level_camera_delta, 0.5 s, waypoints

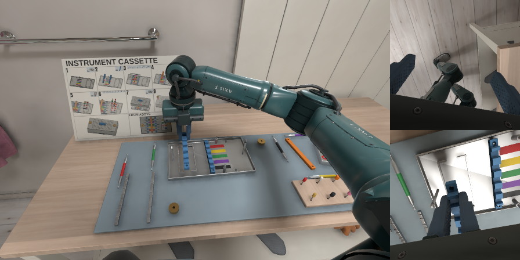R -34 382 421, -1 100 0, 100 1 10, 13. L -487 328 8, -1 100 0, 30 0 95, 110. Base. Camera 1309, 0 65 76, 100 0 0

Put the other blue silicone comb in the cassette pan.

R629533543500499499487 L500500500 B500500500
